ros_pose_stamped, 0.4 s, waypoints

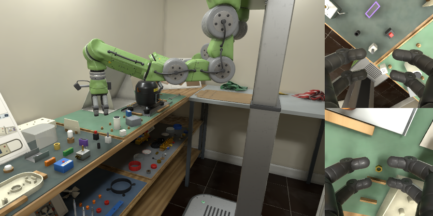R 620 -358 868, 0 0 -100, 95 33 0, 23, tips 18 -20 131, 18 19 131, -18 20 131, -18 -19 131. L 496 389 948, 1 -2 -100, 71 -71 2, 35, tips 18 26 131, 18 -25 131, -18 -26 131, -18 25 130. Base. Camera -92 1079 1248, 39 -87 -29, -91 -41 2
right_pose: {position: {x: 0.6201, y: -0.3582, z: 0.8680}, orientation: {x: -0.581, y: -0.814, z: 0.001, w: 0.001}}
right_gripper: {position: 0.0232}
right_thumb: {thumb_x: 0.0181, thumb_y: -0.0199, thumb_z: 0.1310}
right_index: {index_x: 0.0184, index_y: 0.0193, index_z: 0.1308}
right_middle: {middle_x: -0.0184, middle_y: 0.0196, middle_z: 0.1309}
right_ring: {ring_x: -0.0184, ring_y: -0.0192, ring_z: 0.1309}
left_pose: {position: {x: 0.4961, y: 0.3892, z: 0.9482}, orientation: {x: 0.924, y: 0.382, z: 0.001, w: 0.013}}
left_gripper: {position: 0.0349}
left_thumb: {thumb_x: 0.0184, thumb_y: 0.0259, thumb_z: 0.1309}
left_index: {index_x: 0.0184, index_y: -0.0251, index_z: 0.1306}
left_middle: {middle_x: -0.0184, middle_y: -0.0257, middle_z: 0.1306}
left_ring: {ring_x: -0.0184, ring_y: 0.0254, ring_z: 0.1304}
base: {forward: 0.0000, left: 0.0000, turn_left: 0.000}

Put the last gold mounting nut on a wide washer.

right_pose: {position: {x: 0.6199, y: -0.3577, z: 0.8305}, orientation: {x: -0.580, y: -0.814, z: 0.000, w: 0.001}}
right_gripper: {position: 0.0231}
right_thumb: {thumb_x: 0.0181, thumb_y: -0.0200, thumb_z: 0.1311}
right_index: {index_x: 0.0184, index_y: 0.0189, index_z: 0.1308}
right_middle: {middle_x: -0.0184, middle_y: 0.0191, middle_z: 0.1309}
right_ring: {ring_x: -0.0184, ring_y: -0.0188, ring_z: 0.1308}
left_pose: {position: {x: 0.4960, y: 0.3891, z: 0.9482}, orientation: {x: 0.924, y: 0.382, z: 0.001, w: 0.013}}
left_gripper: {position: 0.0356}
left_thumb: {thumb_x: 0.0184, thumb_y: 0.0258, thumb_z: 0.1309}
left_index: {index_x: 0.0184, index_y: -0.0253, index_z: 0.1307}
left_middle: {middle_x: -0.0184, middle_y: -0.0258, middle_z: 0.1305}
left_ring: {ring_x: -0.0184, ring_y: 0.0250, ring_z: 0.1309}
base: {forward: 0.0001, left: 0.0001, turn_left: 0.000}
